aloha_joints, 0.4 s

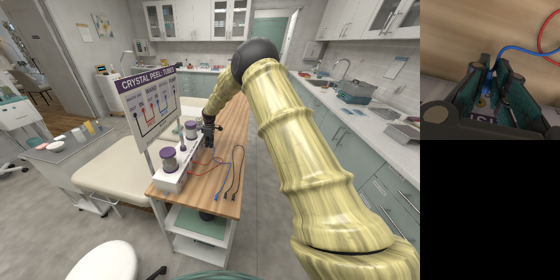R joints 125 -3 6 78 -5 -48 -57, 892 -143 52, 0 0 -100, -91 42 0, 12. Torso joints 608. Base. Camera 137 -16 624, 81 -14 -57, -17 -99 0
[2.190, -0.044, 0.101, 1.354, -0.079, -0.837, -0.988, 0.11, 0.608, 0.000, 0.000, 0.000]

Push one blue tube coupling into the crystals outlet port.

[2.180, -0.057, 0.107, 1.329, -0.076, -0.851, -0.978, 0.00, 0.608, 0.000, 0.000, 0.000]
